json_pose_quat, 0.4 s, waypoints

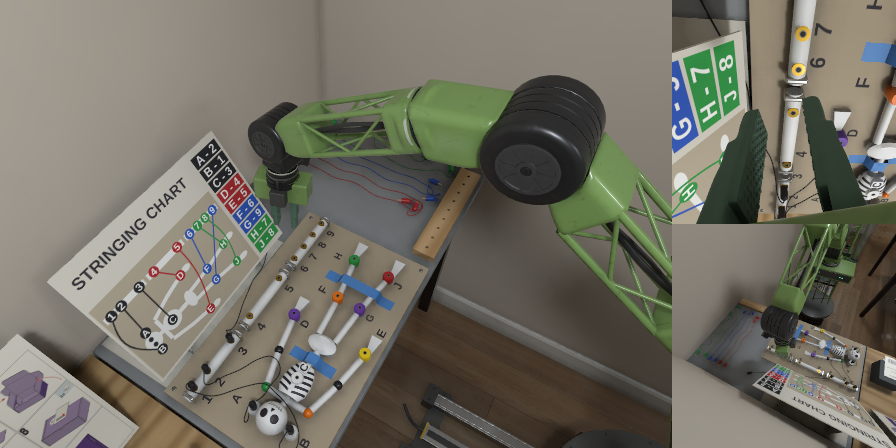R 1041 -39 142, -3 12 -99, -97 -26 0, 28. Base. Camera 647 474 979, 28 -54 -80, -89 -46 0
{"arm": {"position": [1.041, -0.039, 0.142], "rotation": [0.040, -0.792, 0.607, 0.048], "gripper": 0.028}, "base": [0.000, 0.000, 0.000]}

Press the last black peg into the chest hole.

{"arm": {"position": [1.099, -0.127, 0.117], "rotation": [-0.047, -0.876, 0.470, -0.096]}}
